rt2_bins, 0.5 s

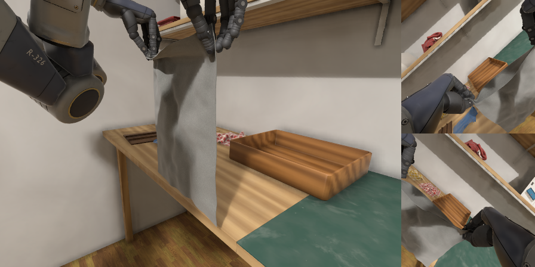R 422 -115 1117, 28 5 -96, 94 17 28, 0, tips 15 43 125, 23 51 126, 4 49 126, -13 47 122, -28 49 110. L 422 122 1118, 27 -5 -96, -95 17 -28, 0, tips 13 -43 125, 23 -53 126, 5 -48 125, -12 -47 122, -27 -49 110. Base. Camera 198 -398 1070, 56 78 -27, 81 -58 1

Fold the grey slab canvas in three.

0 128 128 120 128 127 128 254 128 128 128 128 128 128 128 128 128 128 128 128 128 128 128 128 128 117 127 127 128 255 128 128 128 128 128 128 128 128 128 128 128 128 128 128 128 128 128 128
